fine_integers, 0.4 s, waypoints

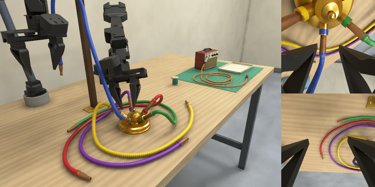R 338 -109 234, -4 -2 -100, 0 100 -2, 66. L 489 53 98, 37 -31 -87, 88 42 22, 36. Camera 880 -372 378, -57 72 -39, 79 61 -4
33787,-10858,23424,28,-30967,362,6600,48885,5260,9754,14658,21929,-754,3633

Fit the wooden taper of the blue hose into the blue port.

33795,-10842,23436,30,-30980,354,6600,48443,10027,10219,14565,21893,-753,3542
